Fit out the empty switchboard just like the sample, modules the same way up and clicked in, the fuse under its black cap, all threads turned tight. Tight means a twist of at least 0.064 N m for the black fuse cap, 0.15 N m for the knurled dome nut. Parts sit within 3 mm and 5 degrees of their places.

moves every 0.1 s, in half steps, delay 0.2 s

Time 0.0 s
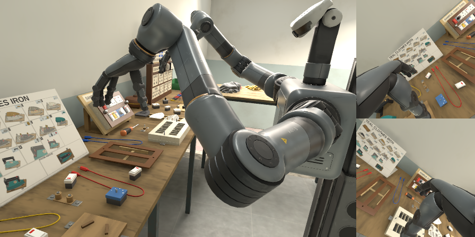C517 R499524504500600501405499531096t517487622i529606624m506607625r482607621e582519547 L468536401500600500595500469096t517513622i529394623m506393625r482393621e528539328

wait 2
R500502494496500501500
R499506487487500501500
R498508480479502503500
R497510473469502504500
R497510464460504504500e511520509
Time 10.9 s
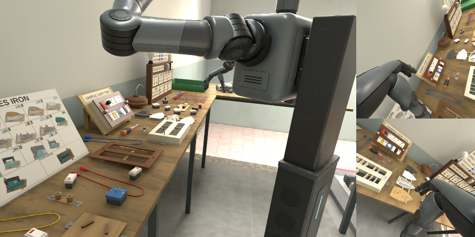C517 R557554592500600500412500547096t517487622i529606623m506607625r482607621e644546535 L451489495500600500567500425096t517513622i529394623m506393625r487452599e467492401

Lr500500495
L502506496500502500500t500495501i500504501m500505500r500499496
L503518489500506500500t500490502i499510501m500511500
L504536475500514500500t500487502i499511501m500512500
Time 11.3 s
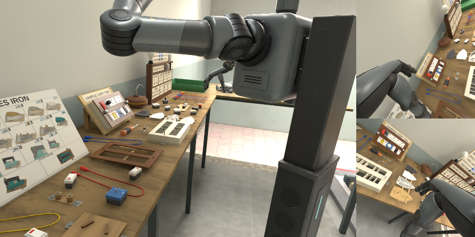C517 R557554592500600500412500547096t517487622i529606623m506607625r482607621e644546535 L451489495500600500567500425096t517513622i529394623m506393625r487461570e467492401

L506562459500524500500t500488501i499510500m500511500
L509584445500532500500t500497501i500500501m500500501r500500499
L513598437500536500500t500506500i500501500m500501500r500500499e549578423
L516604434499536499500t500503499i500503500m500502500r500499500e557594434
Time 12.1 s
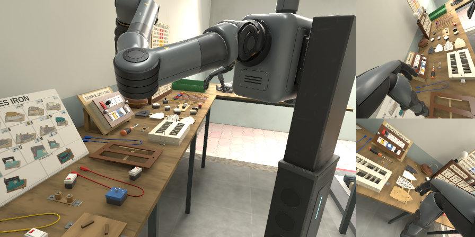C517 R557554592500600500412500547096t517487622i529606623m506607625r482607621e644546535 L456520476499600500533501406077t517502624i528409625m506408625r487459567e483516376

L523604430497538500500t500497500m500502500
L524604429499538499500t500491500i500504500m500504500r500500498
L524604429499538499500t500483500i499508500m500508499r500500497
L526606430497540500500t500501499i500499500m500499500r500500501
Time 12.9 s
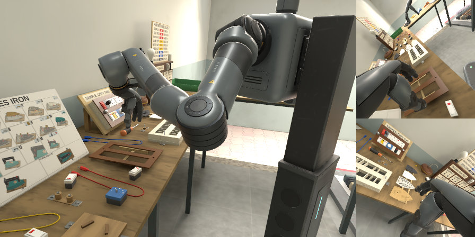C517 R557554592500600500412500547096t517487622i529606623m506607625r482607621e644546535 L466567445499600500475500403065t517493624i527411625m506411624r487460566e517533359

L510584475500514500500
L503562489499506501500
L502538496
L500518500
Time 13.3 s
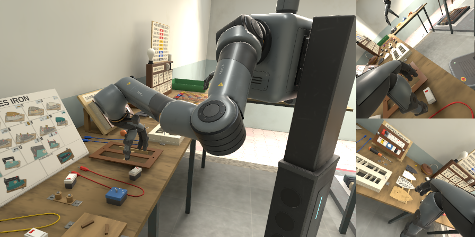C517 R557554592500600500412500547096t517487622i529606623m506607625r482607621e644546535 L470589435500600500458500409071t517497623i528409625m506409624r487460567e524534358

hold
L500500500
hold
hold
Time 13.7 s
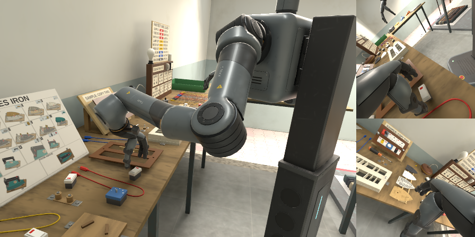C517 R557554592500600500412500547096t517487622i529606623m506607625r482607621e644546535 L470594435499600499457499410071t517497623i528409625m506409624r487460567e524535358

L500506500t500494500i500505500m500505500
L500514500
L500526500501500499500t500494500m500505500
L501536499t500495500i500505500m500505500
L501538501501500499500t500495500i500505500m500505500
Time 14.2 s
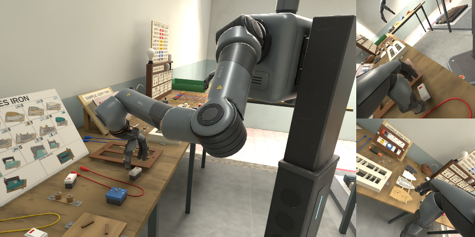C517 R557554592500600500412500547096t517487622i529606623m506607625r482607621e644546535 L470596435499600499457499410063t517493623i527414625m506413624r487460567e524536359

L501534501i500505500m500505500
L500524500t500496500i500505500m500505500
L500512500t500496500i500505500m500505500
L500504500t500496500i500505500m500505500
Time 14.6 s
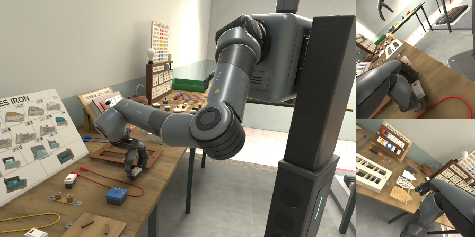C517 R557554592500600500412500547096t517487622i529606623m506607625r482607621e644546535 L470604435501600500457500410052t517488623i527419625m506419625r487460567e524538360

Lt500496500i500505500m500505500
Lt500496500i500505500m500505500
Lt500501500i500505500m500505500
Lt500496500i500501500m500501500
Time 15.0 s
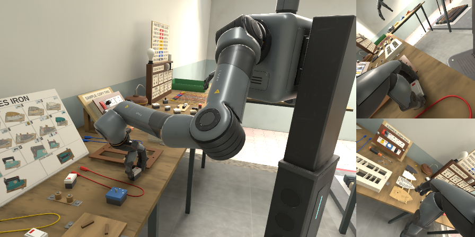C517 R557554592500600500412500547096t517487622i529606623m506607625r482607621e644546535 L470605435501600500457500410043t517484623i526424625m506424625r487460567e524538361

Lt500488498i500504499m500503498r500500498
Lt501480497i500506499m500506498r500500497
L500496500i499508499m500508498
L500480500t502481497i499510498m500510498r500500497
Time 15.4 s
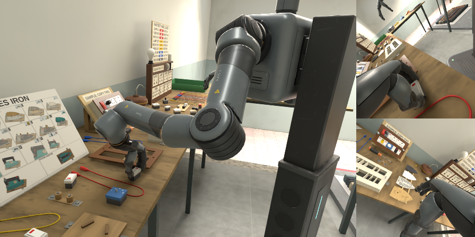C517 R557554592500600500412500547096t517487622i529606623m506607625r482607621e644546535 L470605435500600500457500410041t517483623i526426625m506425624r487460566e524538361

L501460501i499511498r500500497
L503436506
L502418514500496500500r500500497
L504418545500486500500
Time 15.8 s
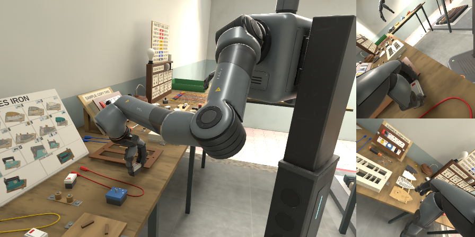C517 R557554592500600500412500547096t517487622i529606623m506607625r482607621e644546535 L470599435500600500457500410040t517482624i526426625m506426625r487460562e524537360

L508430580500476497500
L512454614500466497500r500499497
L517478637500458500500e469544552
L521490644501454501500e473556568
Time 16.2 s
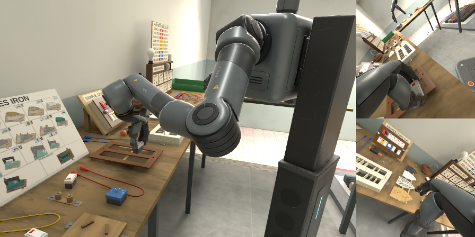C517 R558554592500600500412500547096t517487622i529606623m506607625r482607621e644546535 L472583448501600500470500405040t517482624i526426625m506426625r487460560e521536360

L525496643501454501500e477558581
L528500640501454501500r500499499e483560594
L530502636501454501500e494562606
L533502630501454501500e505558615
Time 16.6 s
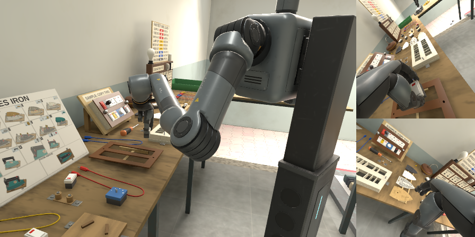C517 R557554592500600500412500547096t517487622i529606623m506607625r482607621e644546535 L476581479502600499504499400040t517482624i526426625m506426625r487459557e514547374

L536500627501454501500e513548621
L539500625501454501500
L542502619501454501500
L543502615500454503500
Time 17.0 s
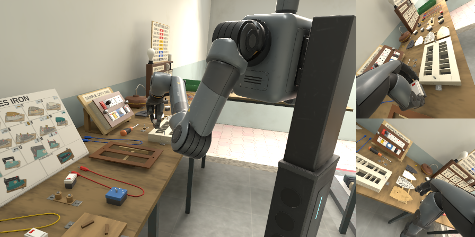C517 R557554592500600500412500547096t517487622i529606623m506607625r482607621e644546535 L483580507502600500538499408040t517482624i526426625m506426625r486458556e514559399

L545502611499454501500e501496613
L549502607500454500500e474476605
L550502601500454500500e470464606
L550502596500454500500e480456611
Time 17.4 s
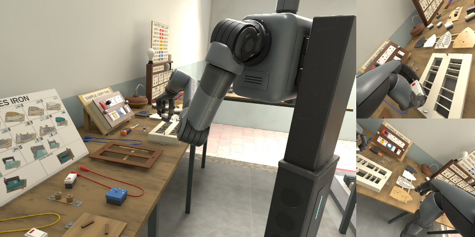C517 R558554592500600500412500547096t517487622i529606623m506607625r482607621e644546535 L493581532502600500568499427040t517482624i526426625m506426625r486458556e517561426

L551502591501454501500e492450613
L553510584501456501500e507444608
L551520573500460500500e521444597
L539534551500470500500e521454570
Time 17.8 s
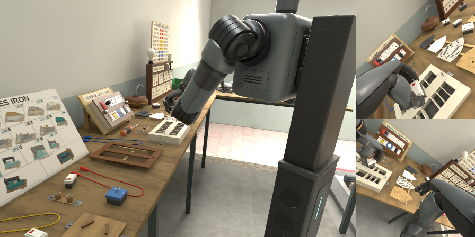C517 R557554592500600500412500547096t517487622i529606623m506607625r482607621e644546535 L504582553501600500589499455040t517482624i526426625m506426625r486458556e512552450

L524542532501480499500e511468544
L511536515e502482520
L503522503e497492506
L499510499501500501500e496498498
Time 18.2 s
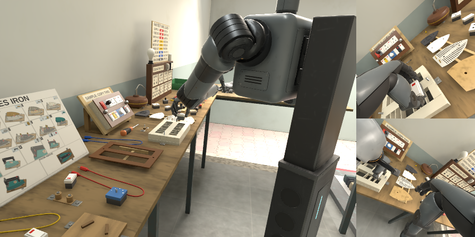C517 R558554592500600500412500547096t517487622i529606623m506607625r482607621e644546535 L511590564501600500597499475040t517482624i526426625m506426625r486458556e516541467

hold
hold
Lt503481496
hold
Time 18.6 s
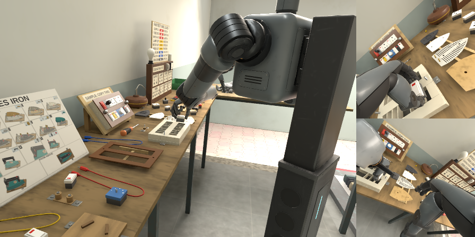C517 R557554592500600500412500547096t517487622i529606623m506607625r482607621e644546535 L511592564500600500597500475040t517482624i526426625m506426625r486458556e516540468

L501502499
L503506500e494494503
L506510503501502499500e490492504
L506510503e493494504
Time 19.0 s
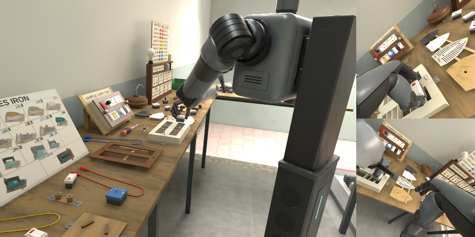C517 R557554592500600500412500547096t517487622i529606623m506607625r482607621e644546535 L511592564501600500597499475040t518482624i526426625m506426625r486458556e516540468

L504508502500502500500e496494504
L503506500e493494504
hold
L500500500
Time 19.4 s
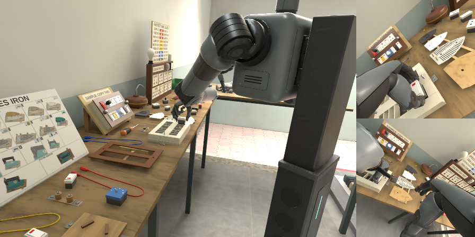C517 R557554592500600500412500547096t517487622i529606623m506607625r482607621e644546535 L512594564501600500596499473040t518482624i526426625m506426625r486458556e514539469

hold
hold
L500500500500502500500
L499500499499504501500
L499500499
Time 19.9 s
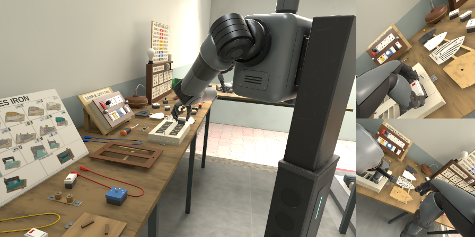C517 R557554592500600500412500547096t517487622i529606623m506607625r482607621e644546535 L512595564501600501596499473040t518482624i526426625m506426625r486458556e514539469

hold
L500500500
L500502500
L500508500
L500510500
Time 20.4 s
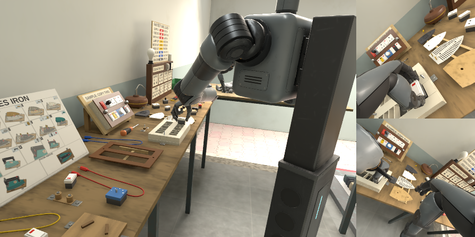C517 R557554592500600500412500547096t517487622i529606623m506607625r482607621e644546535 L512595564500600500596500471040t518482624i526426625m506426625r486458556e513539469

L500508500t501481496
L500506500
L500504500501500501500
hold
